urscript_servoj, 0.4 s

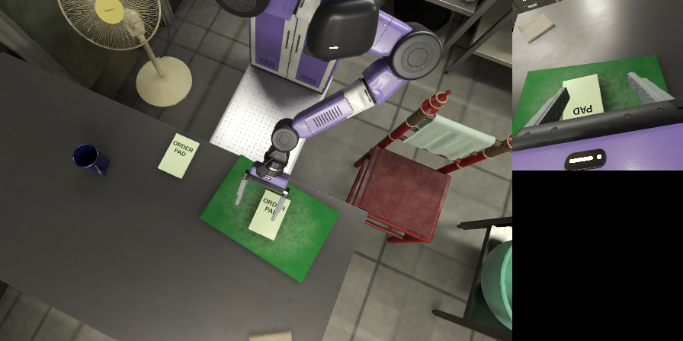R joints -100 82 140 130 10 -39 95, 677 194 969, 73 0 -68, 0 -100 0, 110. Torso joints 601. Camera 785 236 1928, -22 -9 -97, -41 91 1
servoj([-1.7468, 1.4305, 2.4453, 2.2628, 0.1734, -0.6723, 1.6638])
rq_move(0)
set_torso([0.601])

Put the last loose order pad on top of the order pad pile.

servoj([-1.6062, 1.3041, 2.4510, 2.4387, 0.1157, -1.0426, 1.7044])
